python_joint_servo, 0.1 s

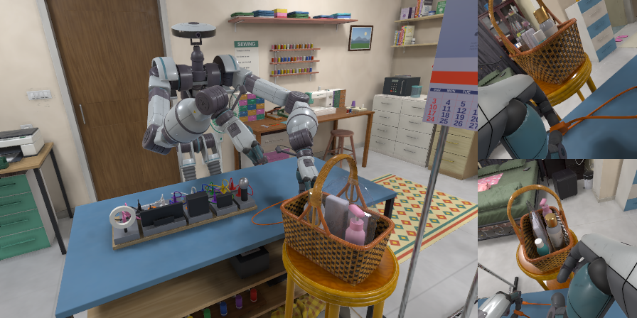R joints 73 17 -25 75 44 -84 59, 916 -76 265, -6 66 -75, 91 -28 -31, 9, tips 24 37 133, 26 79 135, 8 54 93. L joints 85 32 -81 72 50 -38 37, 929 106 54, 15 -11 -98, -94 28 -17, 0, tips 24 -43 133, 27 -70 135, 9 -56 79. Torso joints 518. Base. Camera 1636 -511 576, -84 40 -35, 45 89 -4
right.servo_j([1.276, 0.289, -0.442, 1.310, 0.764, -1.463, 1.030])
right.gripper.move(0.009)
right.move_thumb(0.024, 0.037, 0.133)
right.move_index(0.026, 0.079, 0.135)
right.move_middle(0.008, 0.054, 0.093)
left.servo_j([1.485, 0.555, -1.420, 1.252, 0.867, -0.663, 0.645])
left.gripper.move(0.000)
left.move_thumb(0.024, -0.043, 0.133)
left.move_index(0.027, -0.070, 0.135)
left.move_middle(0.009, -0.056, 0.079)
torso.move(0.518)
base.move(0.000, 0.000, 0.000)

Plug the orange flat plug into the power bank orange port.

right.servo_j([1.298, 0.260, -0.462, 1.279, 0.714, -1.542, 1.163])
right.move_index(0.026, 0.078, 0.135)
right.move_middle(0.009, 0.054, 0.092)
left.servo_j([1.525, 0.524, -1.370, 1.183, 1.224, -0.731, 0.548])
left.gripper.move(0.001)
left.move_thumb(0.025, -0.050, 0.130)
left.move_index(0.028, -0.064, 0.132)
